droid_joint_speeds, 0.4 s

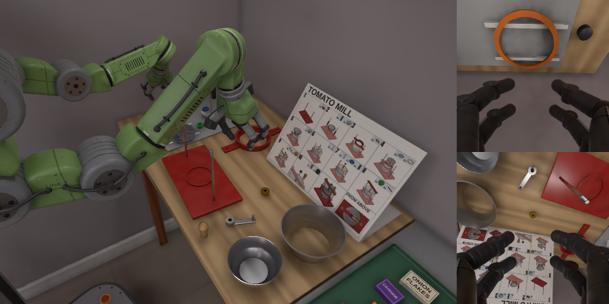R joints 16 -15 80 65 125 148 16, 524 -300 301, 31 0 -95, 0 100 0, 44, tips 18 -30 147, 18 30 147, -18 30 147, -18 -30 147. L joints -4 34 16 46 116 109 132, 667 278 130, 13 48 -87, -96 26 0, 44, tips 18 30 147, 18 -30 147, -18 -30 146, -18 30 146. Torso joints 835. Base. Camera 36 -709 794, 55 52 -65, 69 -73 0

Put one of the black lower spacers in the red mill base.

[0.00, -0.02, 0.02, 0.01, -0.01, 0.01, -0.01, 0.65, 0.000, 0.000, 0.000, 0.000, 0.000, 0.000, 0.000, 0.000, 0.000, 0.000, 0.000, 0.000, 0.00, -0.03, 0.02, 0.02, -0.01, 0.02, -0.02, 0.65, 0.000, 0.000, 0.000, 0.000, 0.000, 0.000, 0.000, 0.000, 0.000, 0.000, 0.000, 0.000, 0.000, 0.200, -0.075, 0.003]
